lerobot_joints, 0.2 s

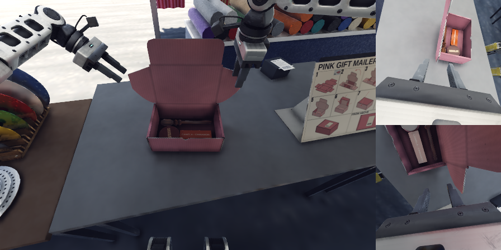R joints 109 31 -107 85 102 -81 -39, 524 -153 256, 11 0 -99, 99 -1 11, 42. L joints 83 34 -75 38 121 -91 -87, 590 237 228, -2 -68 -73, -100 2 0, 46. Torso joints 428. Base. Head 0 50. Camera 116 0 517, 64 0 -77, 0 -100 0
{"right_j1.pos": 109.0, "right_j2.pos": 31.4, "right_j3.pos": -107.0, "right_j4.pos": 84.6, "right_j5.pos": 101.9, "right_j6.pos": -80.7, "right_j7.pos": -38.8, "right_grip.pos": 39, "left_j1.pos": 82.7, "left_j2.pos": 34.3, "left_j3.pos": -74.7, "left_j4.pos": 38.2, "left_j5.pos": 120.6, "left_j6.pos": -90.5, "left_j7.pos": -87.3, "left_grip.pos": 41, "t1.pos": 428.1, "forward.pos": 0.0, "left.pos": 0.0, "turn_left.pos": 0.0, "pan.pos": 0.1, "tilt.pos": 50.1}

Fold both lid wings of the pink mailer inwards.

{"right_j1.pos": 107.4, "right_j2.pos": 27.3, "right_j3.pos": -105.6, "right_j4.pos": 67.3, "right_j5.pos": 105.9, "right_j6.pos": -88.1, "right_j7.pos": -51.1, "right_grip.pos": 39, "left_j1.pos": 82.7, "left_j2.pos": 34.2, "left_j3.pos": -74.8, "left_j4.pos": 38.1, "left_j5.pos": 120.6, "left_j6.pos": -90.6, "left_j7.pos": -87.3, "left_grip.pos": 41, "t1.pos": 427.9, "forward.pos": -0.1, "left.pos": 0.0, "turn_left.pos": 0.0, "pan.pos": 0.1, "tilt.pos": 50.1}
